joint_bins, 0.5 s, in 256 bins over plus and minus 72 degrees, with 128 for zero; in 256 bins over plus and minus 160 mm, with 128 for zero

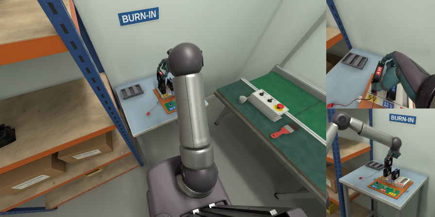R joints 2 44 -26 75 -108 -62 125, 670 -29 173, -10 50 -86, 98 19 0, 51, tips 15 2 124, 15 92 126, 6 45 63, -10 43 56, -22 42 50. Torso joints 629. Base. Camera 14 134 706, 57 -15 -80, -26 -97 0

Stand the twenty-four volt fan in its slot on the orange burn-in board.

148 145 127 103 129 113 126 95 128 128 128 128 128 128 128 128 128 128 128 128 128 128 128 128 128 128 128
